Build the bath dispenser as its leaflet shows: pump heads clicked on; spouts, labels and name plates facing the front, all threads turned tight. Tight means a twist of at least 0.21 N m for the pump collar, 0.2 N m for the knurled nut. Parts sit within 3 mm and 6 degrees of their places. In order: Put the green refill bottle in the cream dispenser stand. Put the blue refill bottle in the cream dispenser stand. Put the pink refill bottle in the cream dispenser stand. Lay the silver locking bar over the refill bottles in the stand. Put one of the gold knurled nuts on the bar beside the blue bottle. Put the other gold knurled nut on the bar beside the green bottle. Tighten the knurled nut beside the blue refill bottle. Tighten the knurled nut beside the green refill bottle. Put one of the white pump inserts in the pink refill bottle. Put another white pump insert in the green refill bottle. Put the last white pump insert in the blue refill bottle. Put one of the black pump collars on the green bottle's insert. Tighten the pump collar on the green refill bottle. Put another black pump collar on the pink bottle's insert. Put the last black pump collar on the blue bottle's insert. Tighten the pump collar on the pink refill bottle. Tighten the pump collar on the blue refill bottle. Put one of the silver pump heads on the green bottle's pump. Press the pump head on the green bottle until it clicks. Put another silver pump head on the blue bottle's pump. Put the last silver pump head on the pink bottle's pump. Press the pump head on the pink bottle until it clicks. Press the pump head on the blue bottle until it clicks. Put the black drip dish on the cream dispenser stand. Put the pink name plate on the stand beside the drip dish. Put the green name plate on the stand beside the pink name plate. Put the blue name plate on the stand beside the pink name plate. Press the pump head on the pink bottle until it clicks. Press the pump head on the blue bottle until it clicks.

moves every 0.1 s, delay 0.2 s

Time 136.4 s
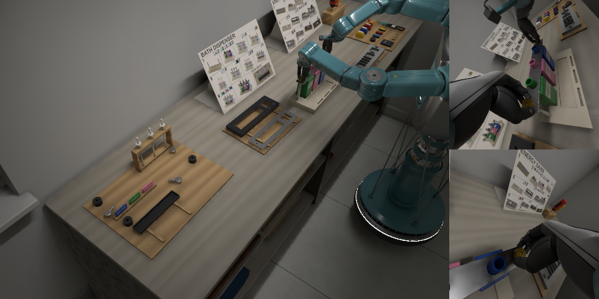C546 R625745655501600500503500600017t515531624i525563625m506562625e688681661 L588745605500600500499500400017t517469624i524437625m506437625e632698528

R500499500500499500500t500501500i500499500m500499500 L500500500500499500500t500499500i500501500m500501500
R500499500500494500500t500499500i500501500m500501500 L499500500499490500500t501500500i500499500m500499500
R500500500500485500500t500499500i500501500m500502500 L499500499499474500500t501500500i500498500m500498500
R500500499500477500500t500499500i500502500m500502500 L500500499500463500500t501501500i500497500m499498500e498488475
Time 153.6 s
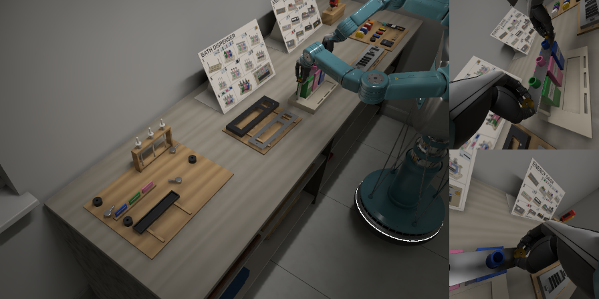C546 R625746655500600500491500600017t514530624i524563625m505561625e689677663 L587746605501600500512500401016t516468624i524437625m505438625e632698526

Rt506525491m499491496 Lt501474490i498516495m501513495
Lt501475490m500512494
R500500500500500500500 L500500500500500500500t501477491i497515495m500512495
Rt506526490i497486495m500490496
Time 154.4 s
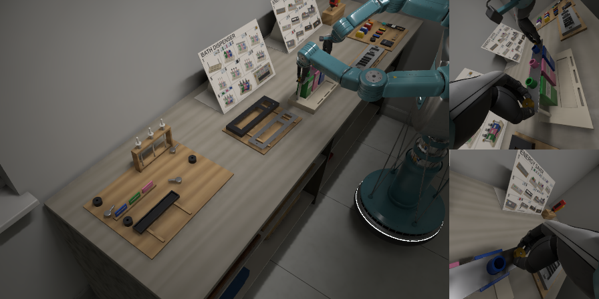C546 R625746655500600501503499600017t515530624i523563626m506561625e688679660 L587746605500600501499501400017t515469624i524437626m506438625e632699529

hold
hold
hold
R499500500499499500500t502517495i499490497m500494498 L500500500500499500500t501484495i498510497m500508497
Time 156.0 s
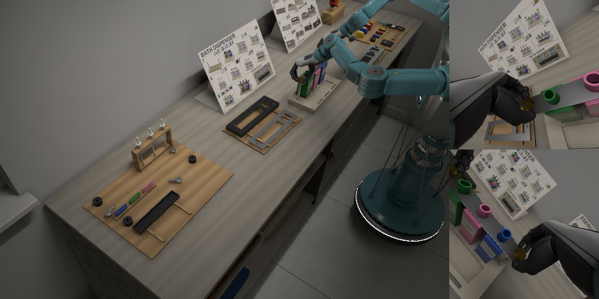C546 R625746655501600500406501535029t516524624i523569626m506567625e705673683 L588746605500600500598500483029t515475624i523431625m506431625e631695528

R499499501499464500500 L500500500500463500500
R500501500500474501500 L501501500499474500500
R499500501500488501500t499500500 L501500501499488500500
hold
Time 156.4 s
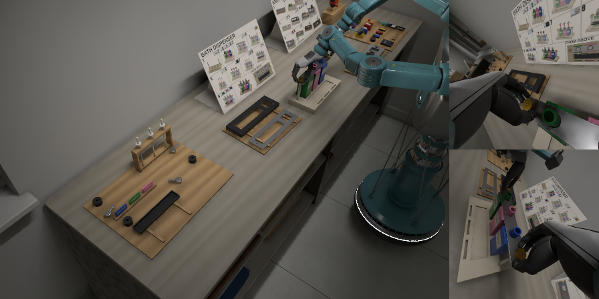C546 R625745656501600500403501477028t516525624i524568626m507568625e711675689 L588746606500600500591499541028t515475624i523431625m506432625e635696545

hold
Rt500501500i500498500 Li500499500
R501501501500501500500t500505500i500494500m500495500 L500500500500502500500t500496500i500505500m500505500
R501500500500502500500i500494500 Li500509500
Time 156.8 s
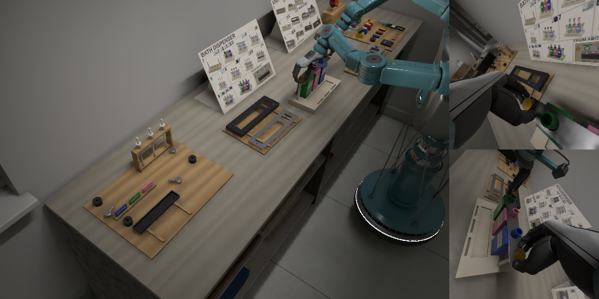C546 R625745655500600500404500472028t515525624i524568626m507568625e712676690 L588745606500600500589500546028t515475624i523431625m506432625e637696549

R500500500500503500500t500505500i500496500m500495500 L499500499500503500500i500503500m500505500
R500500500500505500500t500501500m500499500 L500500500500505500500t500499500i500499500m500501500
R501500500500515500500t501512497i499492498m500495498 L500501500500517500500t501489497i499503499m500505498e493497481
R501501499500527500500t503524491i498486495m499489495 L500501500500530500500t502478493i499510497m500510496
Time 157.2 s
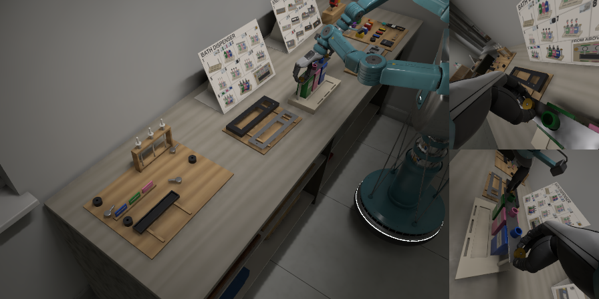C546 R625745656500600500403500475021t515528625i524564626m507565626e712676690 L587745606500600500591500543022t515473624i524436625m506436625e636696548

R500500499501534500500t504532486i496481493m499484493 L500500499500537500500t502481494i499509497m500509496
R500500500500536500500m499485493 L500500499500538500500t501479493i499510497m499510496
R499499500500536500500t505531487i496481493m499484493 L500500499501539500500t501476491i498511496m499511495e495500464
R499499500500536500500 L500500499501539499500t502473490i498513496m499512495
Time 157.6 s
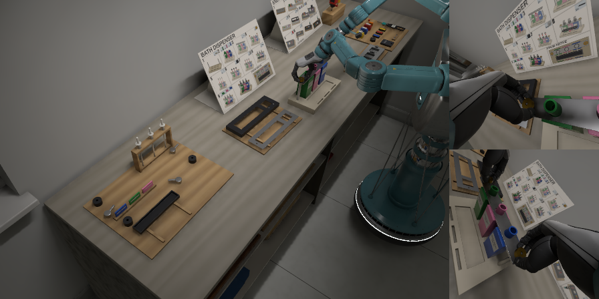C546 R625746655501600500401500514017t514532624i524563626m506563625e709672687 L588746606500600499600500501019t516470624i524437625m507437625e633695537

R499500500500536500500t505530487m500486494e481495478 L499500499500539499500t502471488i498514495m500514494
R500500500500536500500t504528488i497483494m500488495 L500500500500539500500i498515495
R500499500500536500500t504526489i497485494m500489495 L500500500501539500500t501474489i498514495m500512494
R500500500500536500500t504524491i497485495 L500500500500539500500t500481493i498511496m499509496
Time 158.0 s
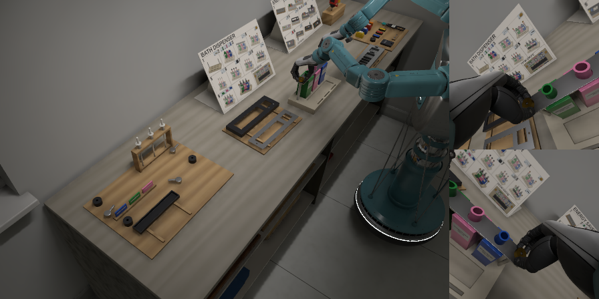C546 R625746655500600500422500562016t514531624i525562626m506562625e702670680 L588746605500600499584499446017t516469623i524436625m506438625e631695524

R500500500501535500500t504523492i497486496m500490496 L500500500500539500500t500480493
R500499500501535500500 L500499500500539500500t501477491i498513496m499511495
R500499500500536500500i497486495 L500499500500540500500t502473489i498515495m500512494
R500500500500534500500t503522492i497487495m501491496 L500499500500538500500t502472489i498516495m500513494
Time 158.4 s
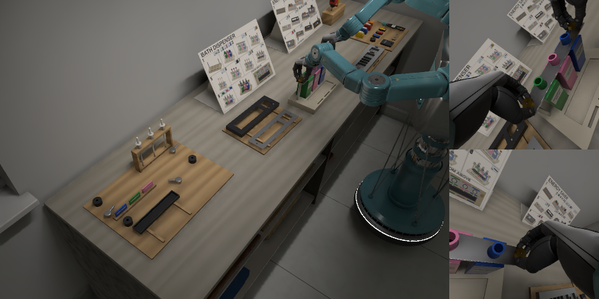C546 R625746655500600500464500593017t515531624i525563626m505562625e694672669 L587746605500600500542500409017t516469623i523436625m506438625e631697520

R500500500500522500500t503520493m501492496 L501499501500525500500
Ri497488496m500492497 L502499500500511501500t501475490i498515495m499512495
R500499500500501500500t504521493 L502499500500503501500t500480493i499512496m500509496
Rt504523492i497486495m500490496 Lt501477491i498514495m500510495
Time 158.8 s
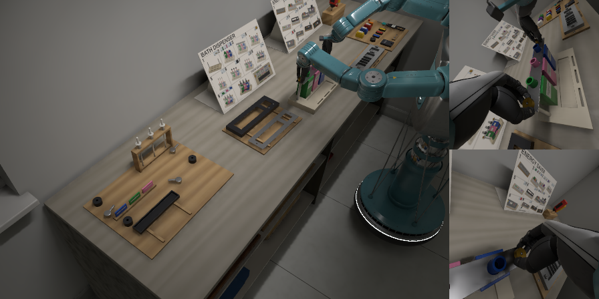C546 R625746655500600500503500600017t514531624i525562626m506563625e688676660 L587746605501600500500500400017t516469623i523436625m506438624e632699529

Lt502474490i498515495m500512495
Lt502472488i498516494m499513494
hold
hold
hold
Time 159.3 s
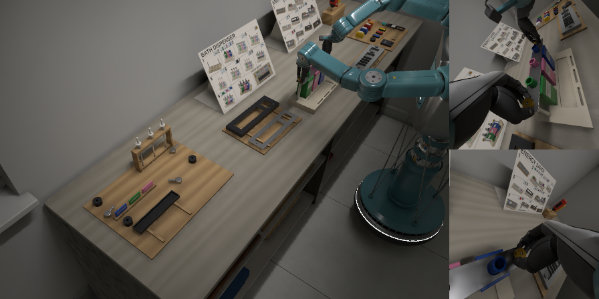C546 R625746655500600500503500600017t514531624i525562626m506563625e688677659 L587746605500600500499500400017t515469623i524436625m506438625e632699529

R500498500
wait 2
L501499500500499500500t501484495i498509497m500507497
Lt500499500i500501500m500501500
Rt505523492 L501499500499499500500t500501500i500499500m500499500
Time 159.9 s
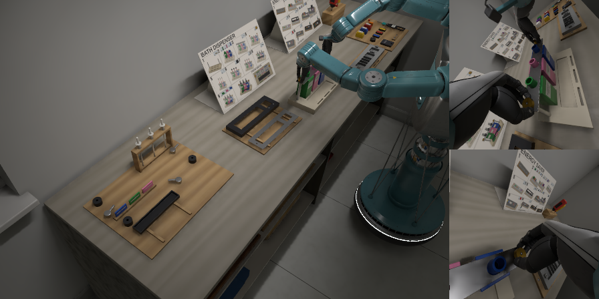C546 R625746655500600500503500600017t514531624i525562626m506563625e688677659 L587746605500600500499500400016t515469623i525436625m506438624e632699529

L500500500499496500500t500501500i500498500m500499500
L500500500499482500500t500501500i500498500m500498500e499496483
L500500499500466501500t500501500i500497500m500498500
L501500499500459501500i500499500m500498500
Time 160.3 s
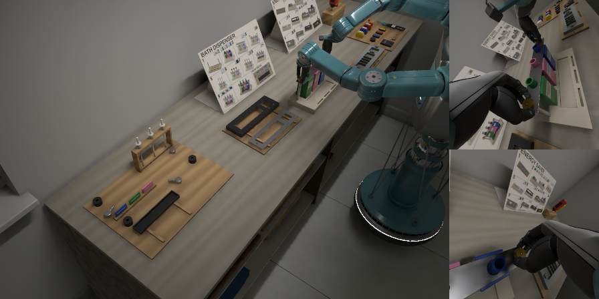C546 R625746655500600500503500600017t515531624i525562626m507563625e688677659 L587746605500600500503500400021t514471624i525434625m506436625e632699528

L502500500501458500500t501501499e499499489
L501500501501456500500i500501500m500499499e501509500
L500500501500452500500t500501500
L499499501501452500500m500499500
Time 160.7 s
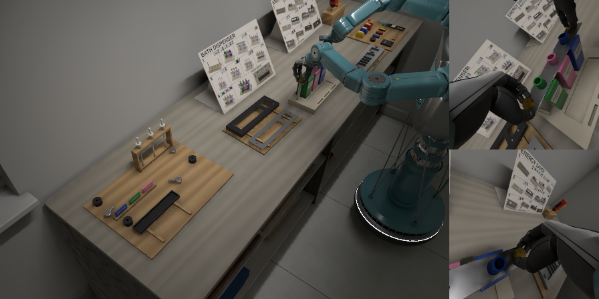C546 R625746655500600500503500600017t515531624i525562626m507563625e688677659 L587746605500600499554499416024t514472624i524432625m506434625e631697520

L499499500501468501500t500501501i500499500
hold
Lt500501500m501499500
Lt500501500i499499500
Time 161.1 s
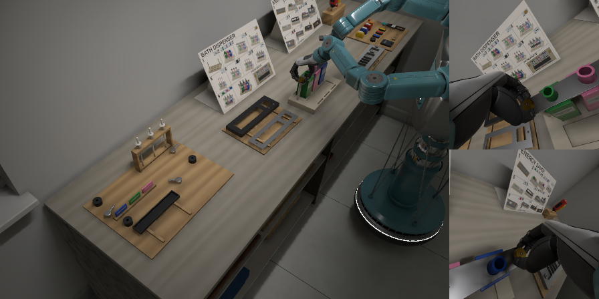C546 R625746655500600500503500600017t515530624i525562626m507563625e688677659 L587745606500600500592500461025t515473624i524433625m506433625e632699525

Lt500498500i499502500m501502500
Lt500496500i499504500m500504500
L500500500500501500500i500504500
L500500500500502500500t500497500i500504500m500504500
L500500500500502499500t500501500i500499500m500499500
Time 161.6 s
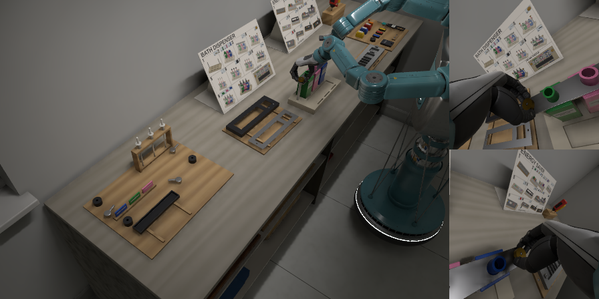C546 R625746655500600500503500600017t515531624i525562626m507563625e688677659 L587746605500600500593500463024t515473624i524434625m507434625e632699525

L500500500500502499500t501488497i499505499m500505498
L500500500500503500500t503475491i498511496m499511495
L500500499500507501500t504466485i498517494m499516493
L500499499500511500500
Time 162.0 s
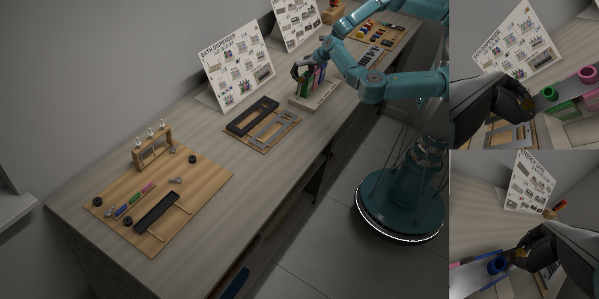C546 R625746655500600500503500600017t515531624i525562626m507563625e688677659 L587746606501600500592500460021t515472624i524435625m506435625e632699525

L500499500500512500500t503468486i498516494m499516493
L499499500500513500500
L500499500500513500500t501469486
L500499500500513500500t500468486m501514494
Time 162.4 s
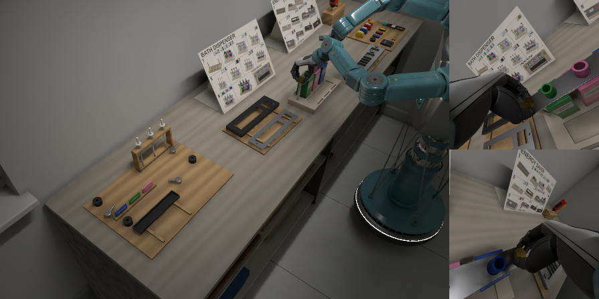C546 R625746655500600500503500600017t515531624i525562626m507563625e688677659 L588746605500600500586500448017t517469623i524437625m506437624e632699523

L500499500500513500500
L499499500500513500500
Rt506523492 L500499500500513500500
L500499500501513500500
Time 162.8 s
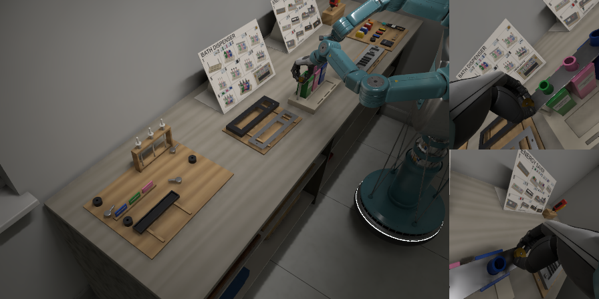C546 R625746655500600500503500600017t515531624i525562626m507563625e688677659 L587746605500600500574500433017t518469624i524437625m506437624e632700521

L500499500501513500500t498468486
L500499500500513500500
L500499500500513500500
R499499499 L500499500500513500500
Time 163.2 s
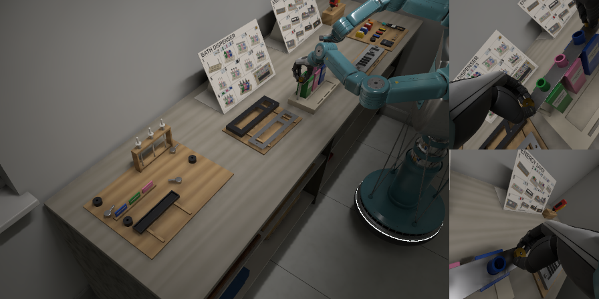C546 R625746655500600500503500600017t516530624i525562626m507563625e688677659 L587746605500600500560500420017t518469624i524437625m507437625e632700520

L500499500500514500500
L500499500500513500500
L500499500500510500500t497469486
L500499500500507500500
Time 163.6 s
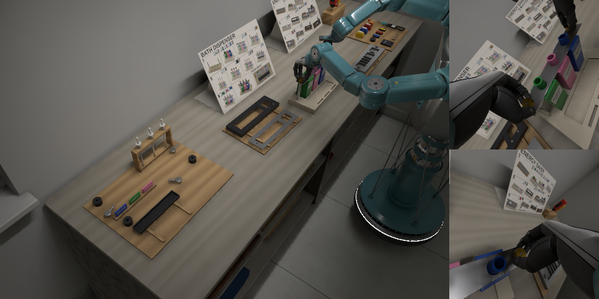C546 R625746655500600500503500600017t516530624i525562626m507563625e688677659 L587746605500600500544500410017t518469624i524437625m507437625e632701520

L500499500500505500500
L500499500500505500500t495468486
L500499500500505499500
L500499500500505500500
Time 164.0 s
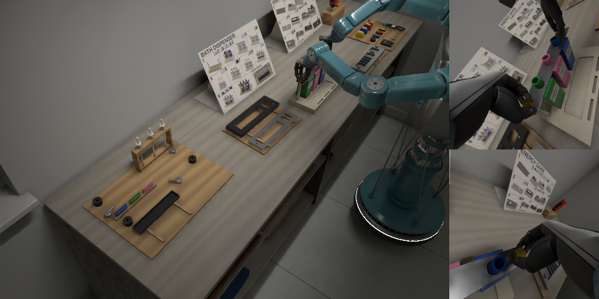C546 R625746655500600500503500600017t516530624i525562626m507563625e688677659 L587746605500600500534500406017t519469624i524437625m507438624e632701521

L500499500500505500500e500497501
L500499500500505500500e499496502
L500499500500505500500
Rt504522492 L500499500500505500500t494468486
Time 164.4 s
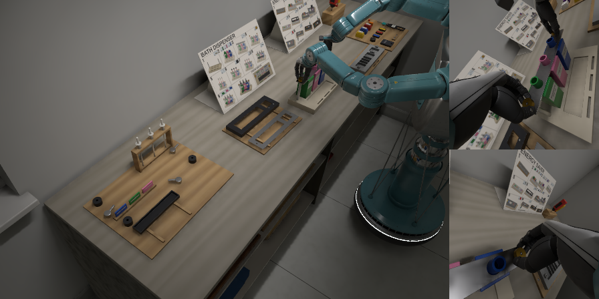C546 R625746655500600500503500600017t516531624i525562626m507563625e688677659 L587746605500600500528500404017t519469624i524437625m507438624e632701522

L500499500500505500500
L500499500500505500500
R500500500 L500500500500499500500
Lt493468486
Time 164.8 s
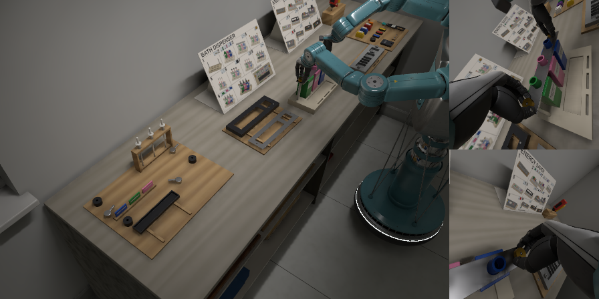C546 R625746655500600500503500600017t516530624i525562626m507563625e688677659 L587746605500600500522500402017t519469624i524437625m507438624e632701523

hold
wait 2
R500500500500499500500t502513496i498492497m500495498 Lt495482494i499508498m500508497
R500500500500496500500t500501500i500499500m500499500 Lt499498500i500501500m500501500
R500500500500486500500t500499500i500501500m500501500 Lt500501500i500499500m500499500
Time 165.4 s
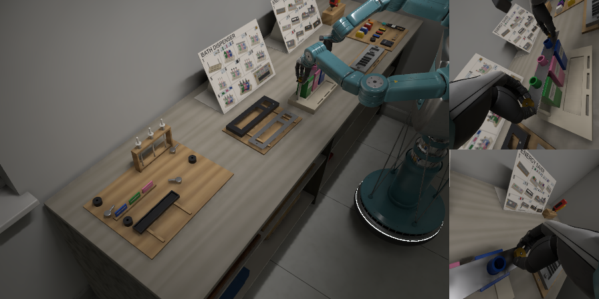C546 R625746655500600500503500600017t516530624i525562626m507563625e688677659 L587746605500600500524500403017t518469624i524437625m507438624e632701523

R500500500500474500500t500499500i500501500m500502500
R500500500500460500500t500498500i500502500m500502500
R500500500500450500500t500498500i500502500m500503500
R501500500499446500500t499496500i499505500m500504500 Lt497496499m500501500
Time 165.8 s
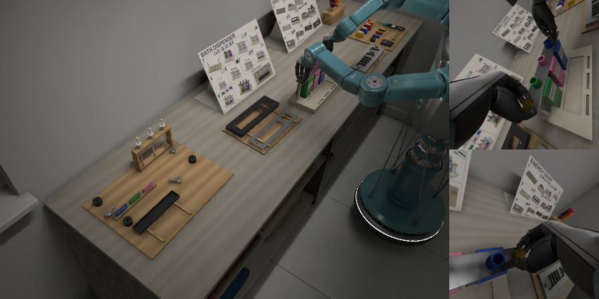C546 R625746655500600500482500598021t516528624i525564626m506564625e690674664 L587746605500600500523500403021t519471624i524435625m507436625e632701523

R501500500499445500500m500503500 Lt497490498i499504499m500504499
R501500501500445500500t499499500i499502500 Lt498484496i499507499m499507498
R501500501500446500500e525502526 Lt499483495i499508498m499508497
R500500501499453500500e518498516
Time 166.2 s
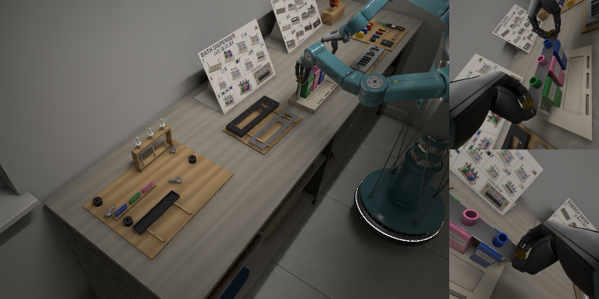C546 R625746655500600500419500558029t515525625i524568626m506568625e702671680 L587746605500600500523500403020t518471624i524435625m507436625e632701523

R499500501499461500500i500500499 Lt499488497i499505499m500506498
R499500501499466500500 Lt498492498i499503499m500504499
R499500501499477500500 Lt498494498i499502499m501503499
R499500501500490501500 Lt498495499m500502499
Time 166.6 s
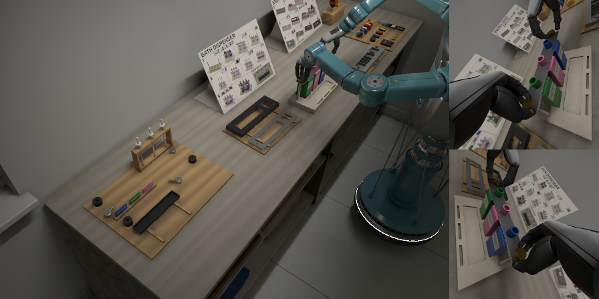C546 R626745655501600500400501493029t515525625i524568626m506569625e710671687 L587746605500600500523500403018t518470624i524436625m506437625e632700523

Lt498496499i500502500
Lt498494499m500502499
Lt499492498i500503499m500503499
Lt499493498
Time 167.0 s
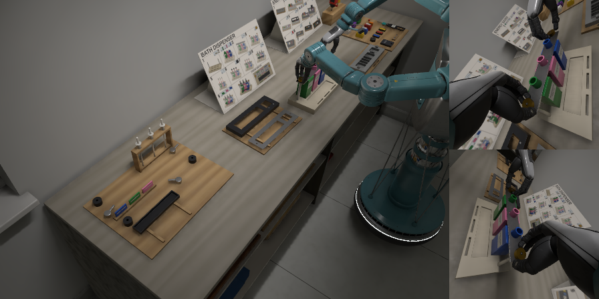C546 R625746655500600500404500472029t515525625i524569625m506569625e712674689 L587746605500600500523500403020t518471624i524436625m506436625e632700523

Lt499495498i499502499m500502499
R500501500
Lt499492498i499504499m500504499
Lt499487497i499506499m500506498
Lt500482495i499509498m500508497
Lt500483495i499508498
Rt500505500i500497500m500496500 Lt499487496i499506498m500506498
R500500500500501499500t500506500i500496500m500495500 Lt499491498i499504499m500504499
R499499500500502499500m500495500 Lt498493498i500503499m500503499
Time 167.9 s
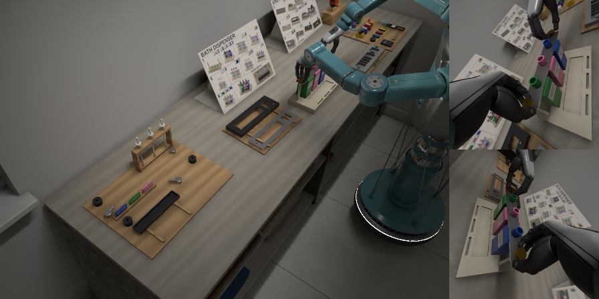C546 R625746656500600500404500472029t515525625i524569625m506569625e712674689 L587746605500600500523500403018t519469624i524436625m506437625e632700523

R499500500500503500500t500505500i500496501m500500499 Lt498494498i500502499
R500500500500507500500t500500499i500496500 Lt498495499m500502499
R501500500500518500500i500495500e499498499
R500500500500528500500t501510497i499496498m500493498 Lt499492498i499504499m500504498
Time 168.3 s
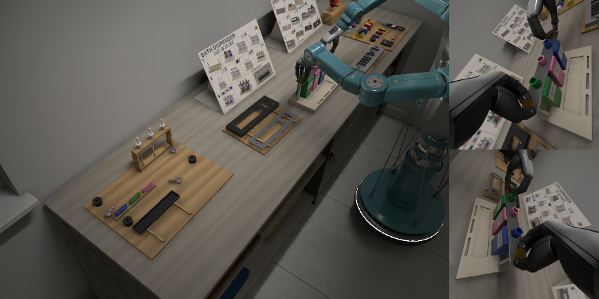C546 R625746655501600500403500475021t515529625i524565625m507566626e711674689 L587746605500600500523500403019t518470624i524436625m506436625e632700523

R500500500500534500500t502522493i498491496m499487496 Lt499490497
R500500501500536500500t504532488i497486495m499483494
R499500501500536500500t502523492i498489496m499487495 Li499505499m500505499
R499499500500536500500 Lt499490498
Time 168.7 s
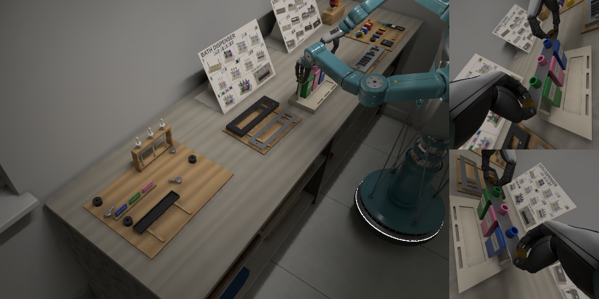C546 R625746655501600500401501510019t515531624i524563625m506566625e709672687 L587746605500600500523500403019t518470624i524436625m506436625e632701523

R499500500501536500500t502524491i498488496 Lt499489497i499506499m500506498
R500500501501536500500t502522492i498489497
R500499501500536500500m500489496 Lt499491497i500504499m500504498
R500500501500536500500 Lt498493498i500503499m500503499
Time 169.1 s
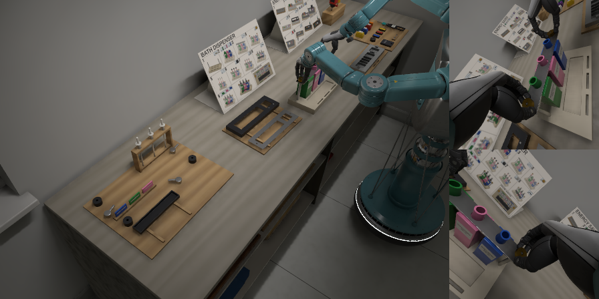C546 R625746655501600500419501559017t515532624i525563625m506565625e702671680 L587746605500600500523500403019t519470624i523436625m506436625e632701523

R500500501501536500500t502526490i497488496m500488495 Lt498495499i500502499m500502499
R500500501501536500500t502524491i497489496 Lt498496499
R500500501500536500500t502527489i497488495m500487494 Lt498495499
R501500501500532500500t503530488i497486495m500485494 Lt499493498i499503499m500504499
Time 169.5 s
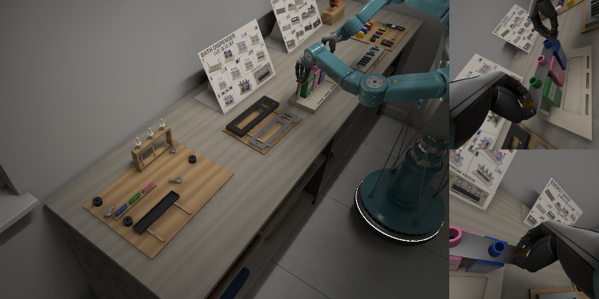C546 R625746655500600500460500592017t515532624i525563625m506564625e694673669 L587746605500600500523500403019t519470624i524436625m507436625e632701523

R501500500500519499500t503531486 Lt499491498i499504499
R501500500500507499500t504532486i497486495m499484493 Lm499505499
Rt504531487m499484493 Lt499490497
Rt505529488
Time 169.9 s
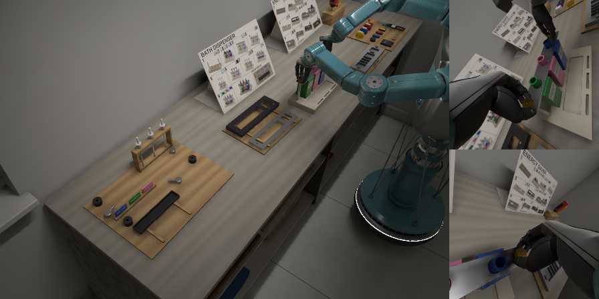C546 R625746655500600500502500600017t514532624i525563625m507565625e688678660 L587746605500600500523500403019t519470624i524436625m507436625e632701523

R500500500500500500500 Lt498492498m500504498
hold
hold
hold
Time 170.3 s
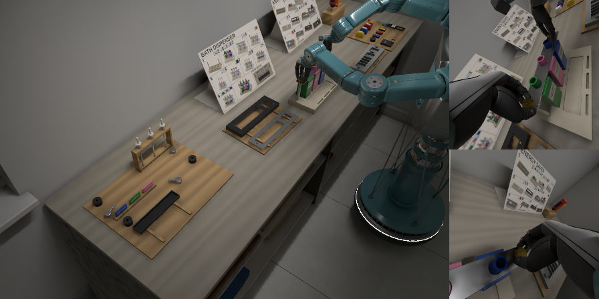C546 R625746655500600500504500600016t514532624i525563625m506565625e687678659 L587746605500600500523500403019t519470624i524436625m506437625e632701523

R500500500
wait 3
R501500500500499500500t505526490i497488496m500486494
R502500501t502512496i498495498m500493497
R501500501500498500500t499500500i500501500m499500500
R501500501500495500500t499499500m500501500
